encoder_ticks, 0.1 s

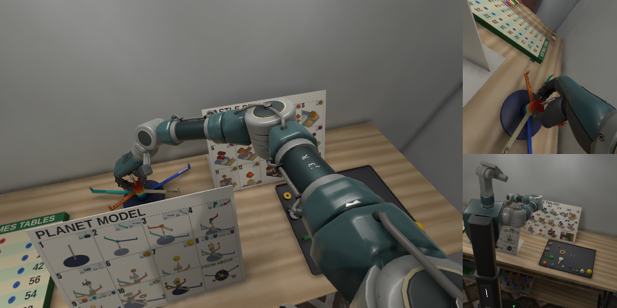R joints 75 16 -101 64 108 -39 -38, 596 90 92, -3 1 -100, 26 97 0, 23, tips 14 28 124, 23 64 125, 6 66 125, -10 43 56, -22 42 51. Torso joints 745. Base. Head -24 50. Camera 126 -33 702, 59 -26 -77, -41 -91 0
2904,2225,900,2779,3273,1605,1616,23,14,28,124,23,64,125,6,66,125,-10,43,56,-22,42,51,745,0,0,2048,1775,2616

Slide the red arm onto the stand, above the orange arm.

2906,2226,901,2780,3273,1604,1617,7,15,35,122,23,62,124,6,61,123,-10,44,55,-21,41,52,745,0,0,2048,1775,2616
